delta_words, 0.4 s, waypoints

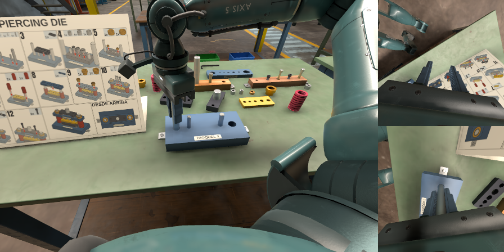R -35 256 316, 0 100 1, -50 0 86, 18. L -324 101 151, 0 100 0, -79 0 61, 40. Base. Head -32 43. Camera 332, 0 68 73, 100 0 0

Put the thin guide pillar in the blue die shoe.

R right 2 down 25 tipaway 0 close 9 L away 1 tipaway 0 B500500500
